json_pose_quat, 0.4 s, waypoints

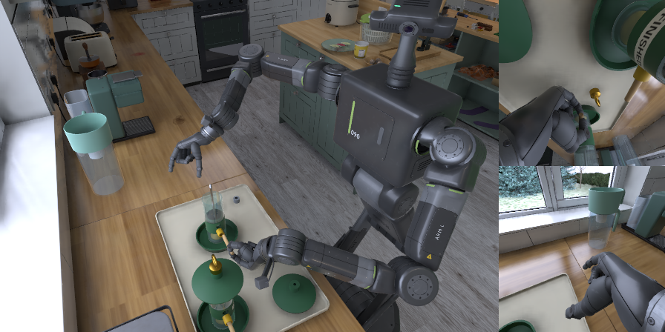R 531 -311 146, 42 40 -81, 68 -73 0, 60, tips 15 -4 124, 15 97 125, 6 44 74, -10 41 66, -21 39 60. L 527 -11 68, 50 -86 -9, 17 -1 98, 0, tips 18 -34 106, 19 -55 108, 7 -44 64, -10 -41 58, -21 -41 53. Base. Camera 757 575 860, -36 -69 -62, -87 49 -3
{"right": {"position": [0.531, -0.311, 0.146], "rotation": [0.113, -0.886, -0.349, -0.284], "gripper": 0.060, "thumb": [0.015, -0.004, 0.124], "index": [0.015, 0.097, 0.125], "middle": [0.006, 0.044, 0.074], "ring": [-0.010, 0.041, 0.066], "little": [-0.021, 0.039, 0.060]}, "left": {"position": [0.527, -0.011, 0.068], "rotation": [0.661, 0.697, 0.247, 0.128], "gripper": 0.000, "thumb": [0.018, -0.034, 0.106], "index": [0.019, -0.055, 0.108], "middle": [0.007, -0.044, 0.064], "ring": [-0.010, -0.041, 0.058], "little": [-0.021, -0.041, 0.053]}, "base": [0.000, 0.000, 0.000]}

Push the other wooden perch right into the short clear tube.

{"right": {"position": [0.490, -0.266, 0.122], "rotation": [0.162, -0.805, -0.509, -0.256], "gripper": 0.030, "thumb": [0.016, 0.016, 0.107], "index": [0.016, 0.075, 0.108]}, "left": {"position": [0.526, -0.011, 0.068], "thumb": [0.018, -0.037, 0.105], "index": [0.020, -0.051, 0.106], "little": [-0.020, -0.040, 0.053]}}
